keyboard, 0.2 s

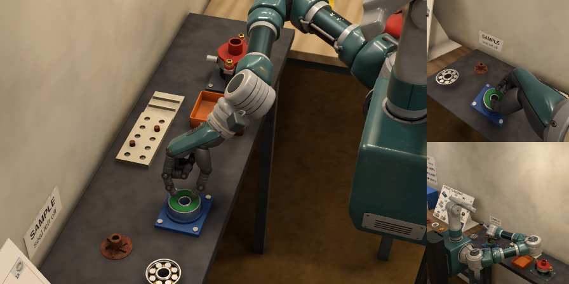R -49 965 930, -8 91 -41, -99 -4 10, 12, tips 15 28 123, 16 66 124, 6 44 73, -10 40 65, -21 39 59. Camera 1025, 0 67 74, 100 -1 0

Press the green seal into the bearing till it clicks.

> f1 z7 thumb 1 -3 1 index 0 4 1
